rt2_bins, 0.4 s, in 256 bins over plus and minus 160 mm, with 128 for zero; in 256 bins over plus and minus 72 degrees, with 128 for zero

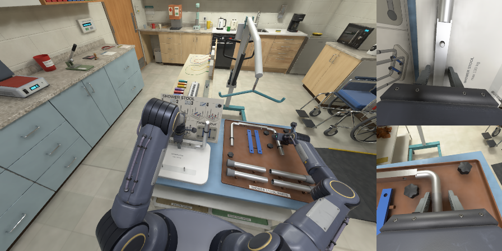R 739 -508 20, 69 -4 -72, -6 -100 0, 46. L 543 154 43, 1 1 -100, -100 2 -1, 45. Base. Camera 54 13 728, 69 12 -71, 18 -98 0

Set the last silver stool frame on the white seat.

0 128 128 128 128 128 128 255 128 128 128 128 128 128 152 128 128 128
